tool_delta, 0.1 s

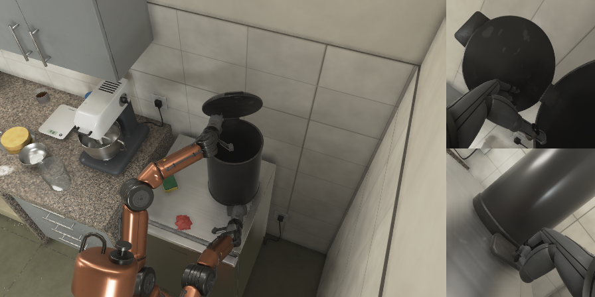R 45 1631 889, 13 85 51, 22 -52 82, 0, tips 18 37 68, 15 39 104, 5 37 63, -9 34 56. L -31 1237 1071, 8 85 52, -15 53 -84, 61, tips 13 11 103, 13 -89 104, 5 -37 63, -8 -33 55. Camera 1654, -1 79 61, 100 1 0

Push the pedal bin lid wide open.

R499491511503500500500t501501500i501495498m500499500r500500500 L499476518501500500499t500500500i500500500m500500500r500500500
